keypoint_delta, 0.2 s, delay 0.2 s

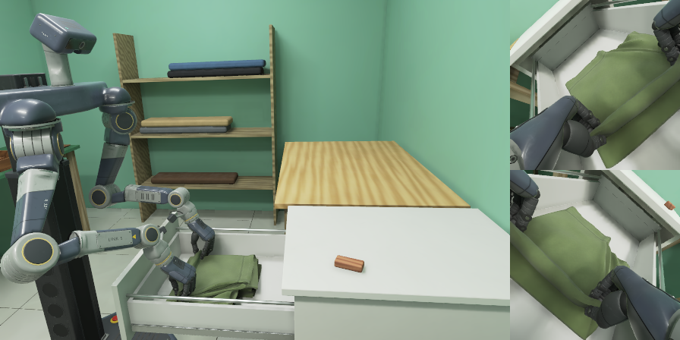R -258 693 925, -14 99 6, 99 14 4, 4, tips 15 29 125, 21 48 125, 3 48 125, -13 47 122, -28 49 109. L -230 692 1139, -15 99 -2, -95 -13 27, 4, tips 18 -30 125, 22 -51 126, 2 -48 125, -13 -47 122, -28 -49 109. Base. Camera 747, -1 30 95, 100 4 0

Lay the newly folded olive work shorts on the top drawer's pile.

R500502499501501500492500500t504535485i498482491m502491496r500501500l500500500 L498504499501500500492500503t501465485i497520491m503509495l501500500 B500500500
